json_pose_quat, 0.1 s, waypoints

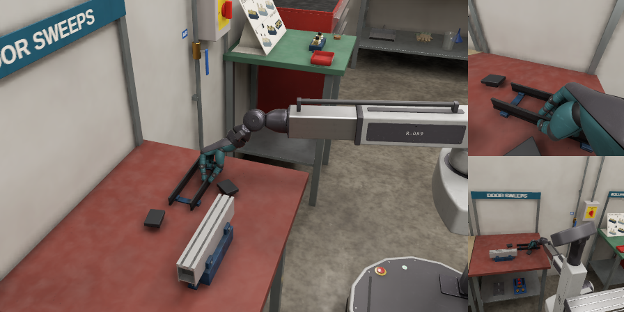R 812 204 32, 2 54 -84, 100 -4 0, 3, tips 15 39 123, 23 58 122, 6 56 123, -9 32 78, -18 33 70. Base. Camera 417 1191 834, 25 -79 -56, -95 -30 0
{"arm": {"position": [0.812, 0.204, 0.032], "rotation": [0.193, -0.691, -0.666, -0.202], "gripper": 0.003, "thumb": [0.015, 0.039, 0.123], "index": [0.023, 0.058, 0.122], "middle": [0.006, 0.056, 0.123], "ring": [-0.009, 0.032, 0.078], "little": [-0.018, 0.033, 0.070]}, "base": [0.000, 0.000, 0.000]}

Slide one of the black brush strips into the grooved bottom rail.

{"arm": {"rotation": [0.193, -0.691, -0.666, -0.203], "gripper": 0.002, "thumb": [0.015, 0.039, 0.122], "index": [0.023, 0.056, 0.122], "middle": [0.006, 0.056, 0.122], "ring": [-0.009, 0.031, 0.078], "little": [-0.017, 0.032, 0.070]}}
